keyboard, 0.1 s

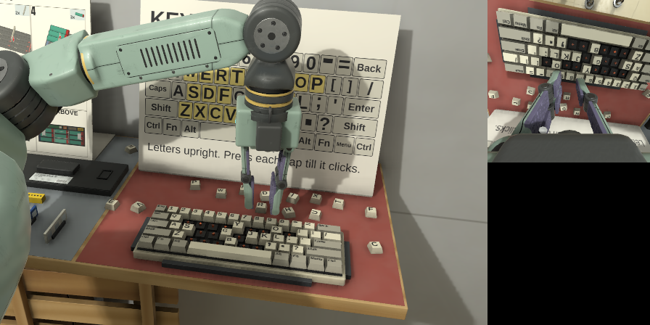R 42 404 598, 0 100 0, -100 0 -1, 24. Camera 474, 2 50 86, 100 -4 0

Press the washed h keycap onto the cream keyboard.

> d13 w7 q4
